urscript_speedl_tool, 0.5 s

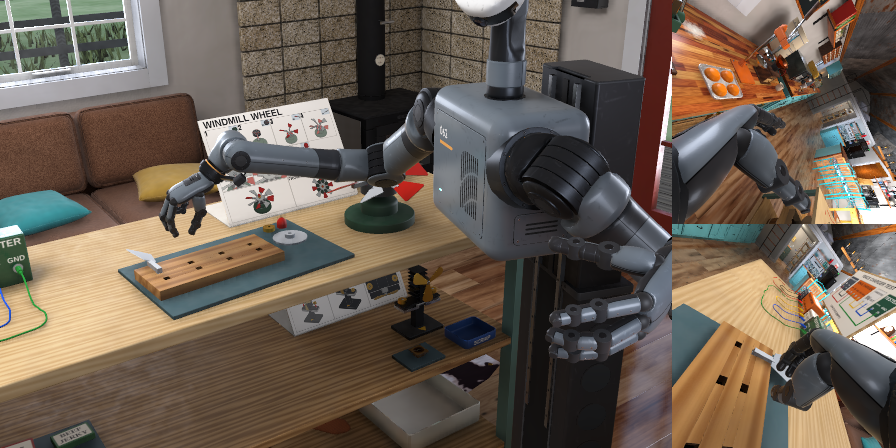R -374 663 1621, -18 98 4, -91 -15 -38, 23, tips 17 27 124, 25 66 125, 6 67 125, -13 41 66. L 223 364 709, -98 1 22, 21 -34 92, 96, tips 17 13 122, 29 -106 124, 6 -107 125, -18 -107 121. Base. Camera 772, -1 38 93, 100 3 0

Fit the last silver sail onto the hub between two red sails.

speedl(in_tool([0.041, 0.129, 0.068, 0.24, 0.23, -0.45]), a=5) # right
rq_move(193) # right
set_thumb([0.000, 0.000, 0.000]) # right
set_index([0.000, 0.000, 0.000]) # right
set_middle([0.000, 0.000, 0.000]) # right
set_ring([0.000, 0.000, 0.000]) # right
speedl(in_tool([0.000, 0.000, 0.000, 0.00, 0.00, 0.00]), a=5) # left
rq_move(0) # left
set_thumb([0.000, 0.000, 0.000]) # left
set_index([0.000, 0.000, 0.000]) # left
set_middle([0.000, 0.000, 0.000]) # left
set_ring([0.000, 0.000, 0.000]) # left
set_base([0.000, 0.000, 0.000])
